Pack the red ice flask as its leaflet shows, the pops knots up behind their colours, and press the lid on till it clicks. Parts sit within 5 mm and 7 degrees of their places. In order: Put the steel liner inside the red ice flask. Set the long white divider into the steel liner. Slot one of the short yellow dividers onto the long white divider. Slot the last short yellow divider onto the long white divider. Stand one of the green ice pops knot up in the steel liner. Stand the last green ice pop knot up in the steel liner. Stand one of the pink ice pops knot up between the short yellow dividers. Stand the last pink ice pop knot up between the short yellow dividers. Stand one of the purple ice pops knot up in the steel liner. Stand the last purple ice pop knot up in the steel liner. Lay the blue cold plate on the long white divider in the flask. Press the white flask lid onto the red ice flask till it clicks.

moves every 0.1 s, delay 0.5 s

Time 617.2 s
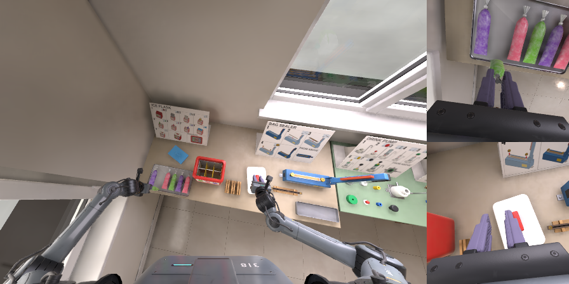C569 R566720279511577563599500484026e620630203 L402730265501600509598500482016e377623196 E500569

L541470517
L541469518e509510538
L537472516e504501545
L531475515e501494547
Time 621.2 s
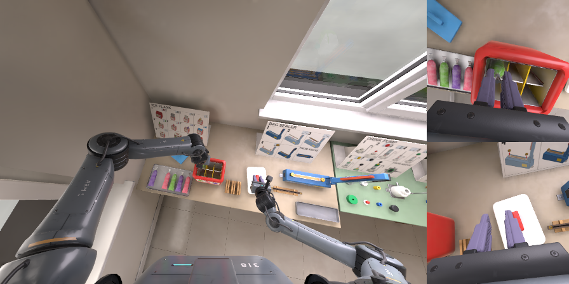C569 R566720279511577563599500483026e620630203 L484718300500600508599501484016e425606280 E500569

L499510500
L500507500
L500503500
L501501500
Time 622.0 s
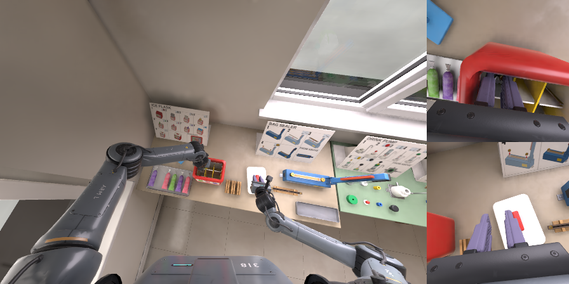C569 R566720279511577563599500484026e620630203 L484731300500600508599501484016e430613277 E500569

hold
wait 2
L498500500500500500497
hold
hold
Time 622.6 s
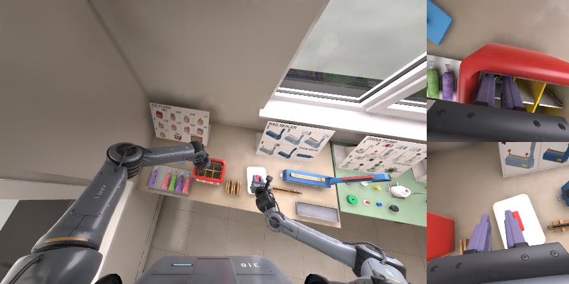C569 R566720279511577563599500484026e620630203 L484731300500600508599501484019e430613277 E500569

hold
L499500501500500501497
L499497501
L500490501500500500500e497492504
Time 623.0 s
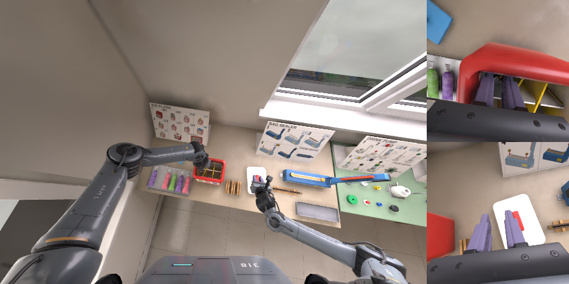C569 R566720279511577563599500484026e620630203 L484731299500600508599501484018e430613277 E500569

L499484501e494488506
L500480500
L500475499
L500469500
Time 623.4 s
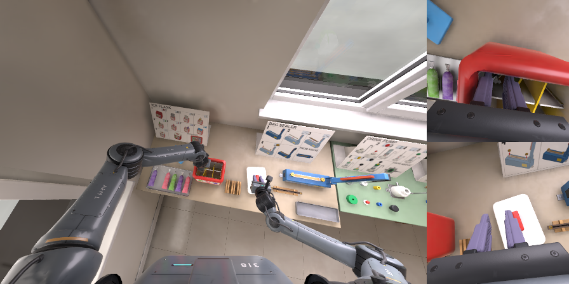C569 R567720279511577563599500484026e620630203 L484731299500600508599502484022e430613277 E500569

L497472499501500500500
L491482497502500499500
L480491493505500499500
L467494489510500498500
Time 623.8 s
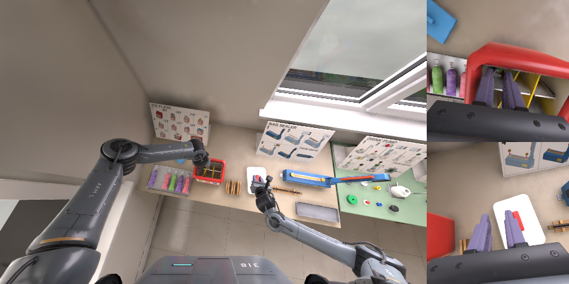C569 R567720279511577563599500484026e620630203 L484722299500600508599501484019e427607280 E500569

L460494486512500498500
L458493485513500498500
L465497488511500497500
L473505490508500498500e472495485
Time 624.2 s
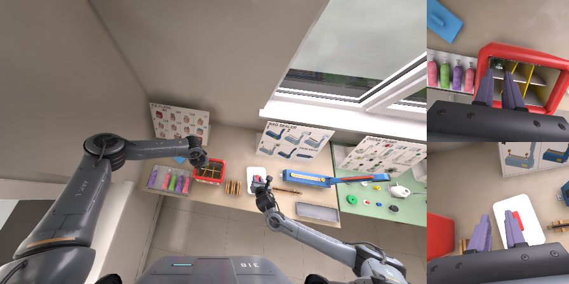C569 R567720279511577563599500484026e620630203 L480713298501599513599501484019e418602280 E500569

L478517492507501498500e479505483
L477529492508501498500e478519473
L472537490508500498500e478528465
L470540489509500498500e483530464
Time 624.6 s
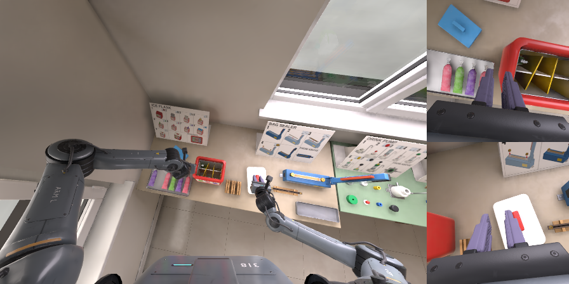C569 R566720279511577563599500484026e620630203 L463711292504595530599501484019e397599272 E500569

L470540490510500498500e489531464
L470540490510500498500e494532463
L471540490510500498500e501532466
L472538490510501498500e506531468
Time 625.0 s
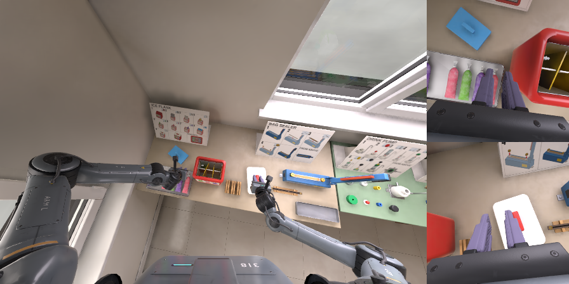C569 R566720279511577563599500484026e620630203 L452722288507591541599500484019e388605262 E500569

L477532491508501498500e509526475
L484523493505500499500
L491513497503500499500
L496507499
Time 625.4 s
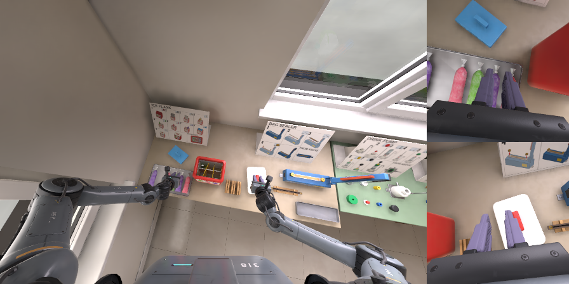C569 R566720279511577563599500484026e620630203 L439739284508584553599500484019e385619247 E500569

L499503499501500500500
L500501500
hold
hold
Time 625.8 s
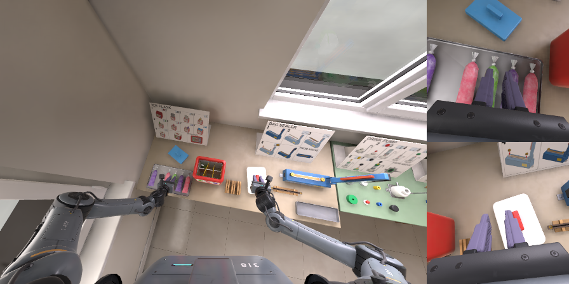C569 R567720279511577563599500484026e620630203 L431750281510579560599500483019e389627239 E500569

hold
L506492502498500500500
L513482504496500501500
L520473507495500501500
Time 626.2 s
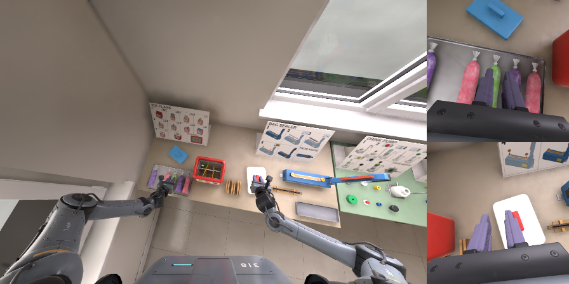C569 R566720279511577563599500484026e620630203 L431751281510579561599500483019e389627239 E500569

L525467508493500501500
L528463509492500501500
L528462510492500501500
L528462509492500501500
L530463509492500501500
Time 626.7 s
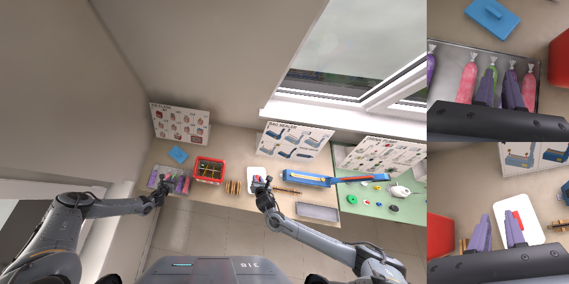C569 R566720279511577563599500484026e620630203 L435745282509581558599500483019e386623242 E500569

L533466510491500502500
L536470511490500502500
L540478512488499502500e532511525
L543487513487499503500e545515530
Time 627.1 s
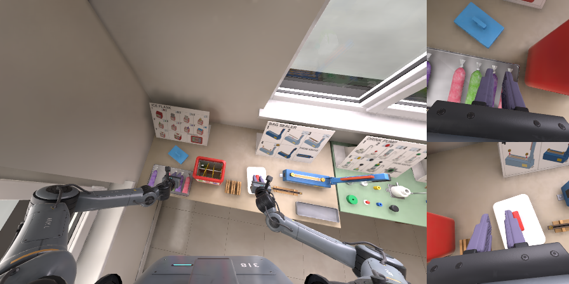C569 R566720279511577563599500484026e620630203 L447729286508587548599500483019e382614246 E500569

L546495515487500503500e555517530
L546502514487499502500e559514528
L541506511487499502500e557510523
L535508509489500502500
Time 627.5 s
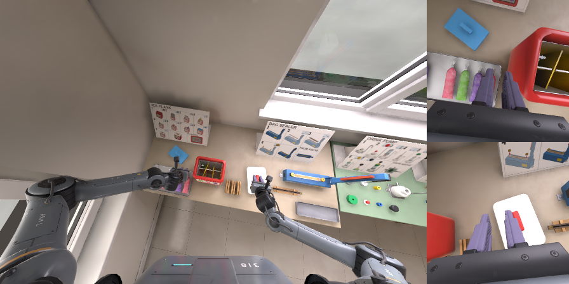C569 R566720279511577563599500484026e620630203 L462715290507593536599500483019e389615254 E500569

L524515506493500502500
L513521503497500501500
L504522501
L501517500
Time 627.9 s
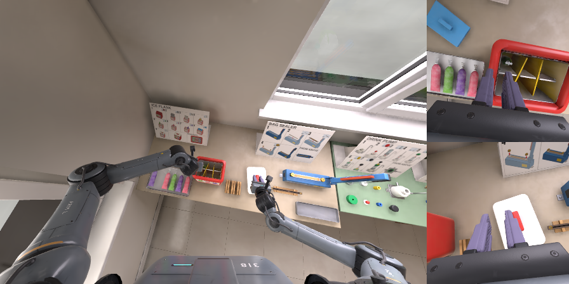C569 R566720279511577563599500483026e620631203 L481713296503598518599500484019e412621266 E500569

L500510500
L500505500
hold
hold
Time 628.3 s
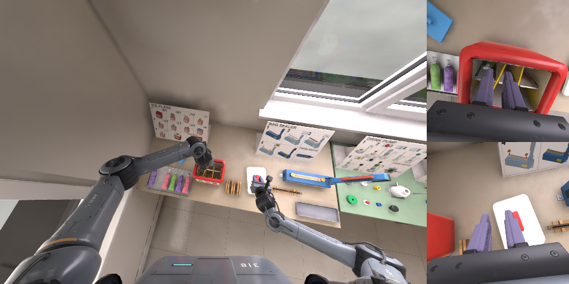C569 R566720279511577563599500484026e620630203 L490721299501600509599500484019e424624268 E500569

hold
L500500500500499500514
hold
hold
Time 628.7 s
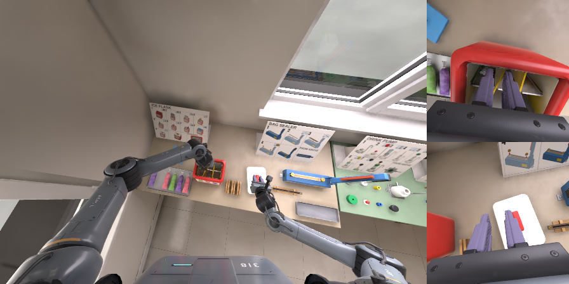C569 R566720279511577563599500484026e620630203 L490724299501600509599500484019e425624267 E500569

hold
hold
hold
hold
hold
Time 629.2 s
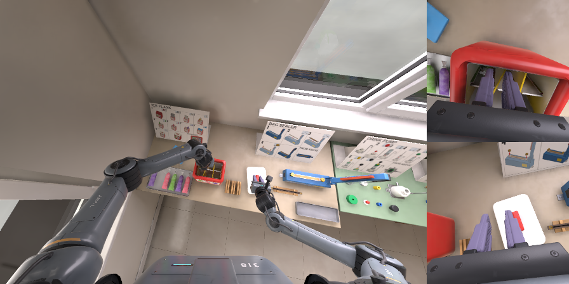C569 R566720279511577563599500484026e620630203 L490724299501600509599500485019e425624267 E500569

L500502500
L500505500
L500507500
L500507500
L500506500
L500504500
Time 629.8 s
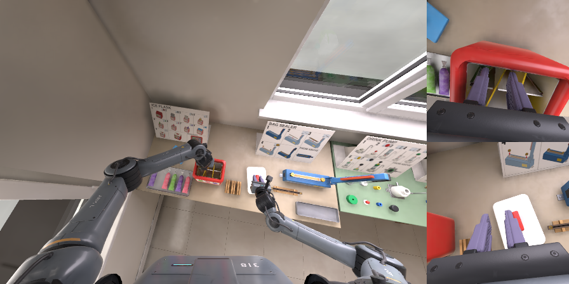C569 R566720279511577563599500484026e620630203 L490725299501600509599500484033e425625267 E500569

hold
hold
hold
L500500500500500500497
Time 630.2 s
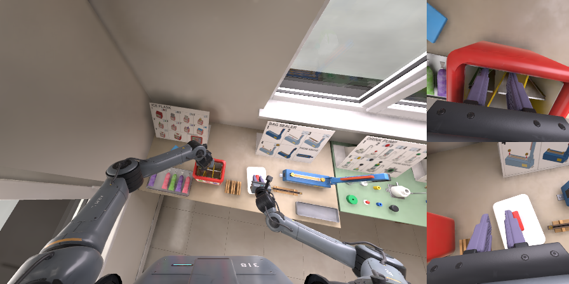C569 R566720279511577563599500484026e620630203 L490728299501600509599500484033e426625267 E500569

hold
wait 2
L500500500500500500497
hold
L500500500500500500497
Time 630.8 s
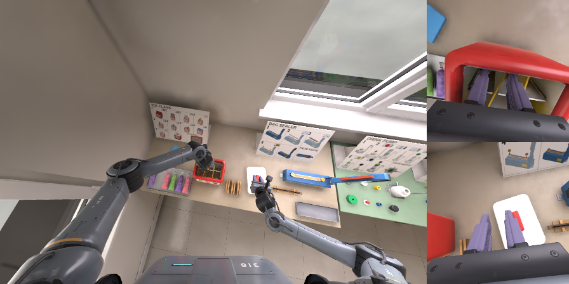C569 R566720279511577563599500484026e620630203 L490728299501600509599500484031e427625267 E500569

hold
L500500500500500500497
hold
L500500500500500500497
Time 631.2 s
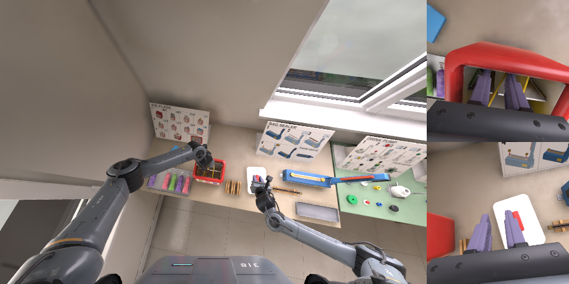C569 R566720279511577563599500484026e620630203 L490728299501600509599500484027e427625267 E500569

hold
L500500500500500500497
hold
L500500500500500500497
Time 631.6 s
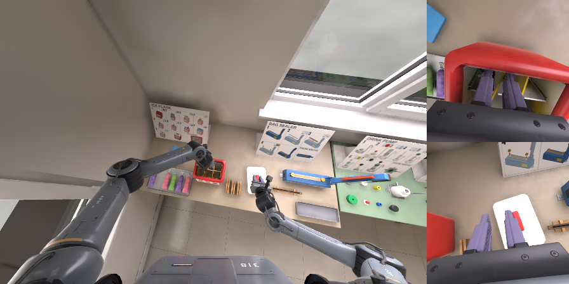C569 R566720279511577563599500484026e620630203 L490728299501600509599500484021e427625267 E500569

hold
L500500500500500500497
hold
L500500500500500500497
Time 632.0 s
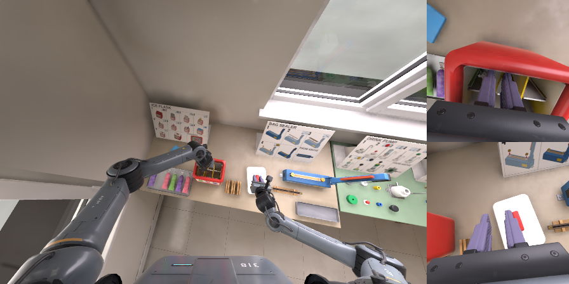C569 R566720279511577563599500484026e620630203 L490728299501600509599500484015e427625267 E500569

hold
hold
hold
hold
